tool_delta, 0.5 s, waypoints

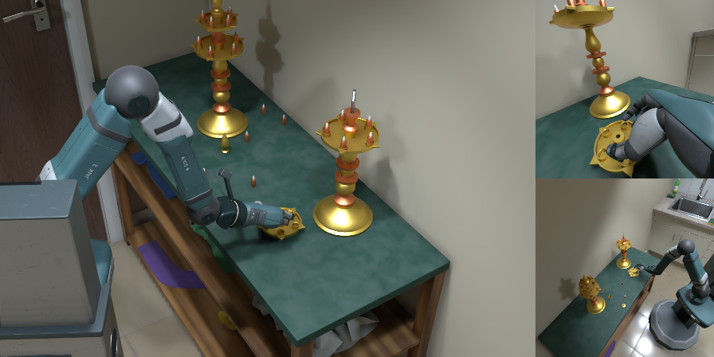R 26 1195 1281, 28 64 72, 93 1 -37, 33, tips 15 14 124, 15 80 126, 6 44 74. Base. Camera 1253, 0 65 76, 100 0 0

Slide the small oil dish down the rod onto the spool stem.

R487504525501500499490t500505500i500493500m500500499 B500500500
